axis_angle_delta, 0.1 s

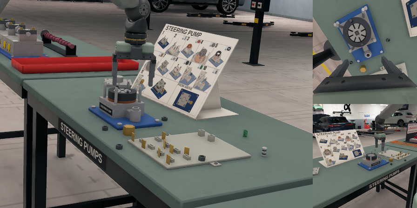R 550 -50 127, 0 0 -100, 94 -34 0, 100. Base. Camera -196 -1389 460, 51 82 -25, 86 -51 7

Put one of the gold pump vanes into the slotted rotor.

position: -0.6 -4.8 -1.4; rotation: 0.00 0.05 1.00 0.3; gripper: 6.8
